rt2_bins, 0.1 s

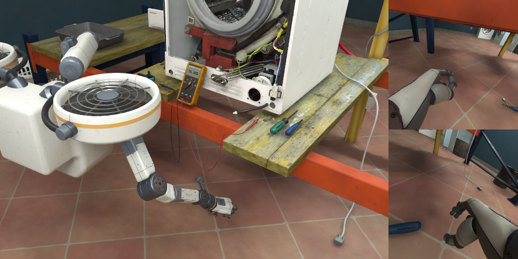R 295 -500 93, 28 9 -96, 62 -78 10, 48, tips 14 15 125, 24 79 125, 7 79 125, -10 40 66, -21 39 59. L 298 71 256, 26 -67 -70, -95 -29 -8, 0, tips 33 -78 94, 28 -110 122, 6 -40 64, -10 -38 59, -22 -38 55. Camera -779 -915 1238, 75 39 -53, 47 -88 1

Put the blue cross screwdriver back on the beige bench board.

0 136 138 124 130 129 141 126 128 128 128 128 128 128 128 128 128 128 128 128 128 128 128 128 128 128 128 128 128 255 128 128 128 128 128 128 128 128 128 128 128 128 128 128 128
